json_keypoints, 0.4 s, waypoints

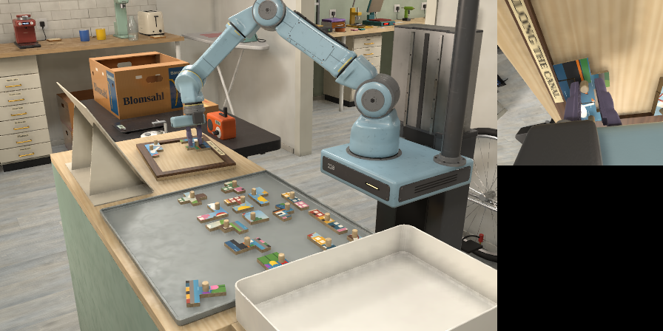R 485 -358 895, 3 21 -98, 99 -14 0, 20. Base. Camera 1134 1109 1417, -46 -81 -36, -86 50 -2
{"arm": {"points": [482.2, -383.1, 1012.3, 465.2, -355.2, 895.0, 505.1, -360.8, 894.9]}, "base": [0.0, 0.0, 0.000]}

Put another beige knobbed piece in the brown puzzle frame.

{"arm": {"points": [481.4, -382.4, 1023.3, 464.2, -354.5, 906.1, 504.5, -360.2, 905.9]}, "base": [0.0, -0.2, 0.000]}
